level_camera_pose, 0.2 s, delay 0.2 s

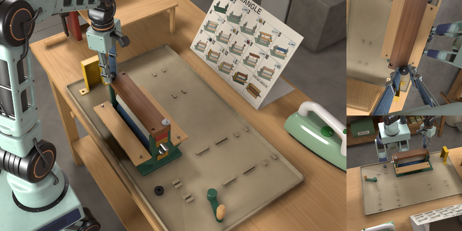R -196 890 963, 0 100 0, -41 0 -91, 26. Base. Camera 1112, 0 75 66, 100 0 0
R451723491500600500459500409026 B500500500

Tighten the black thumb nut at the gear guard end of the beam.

R451723491501600500418501443017
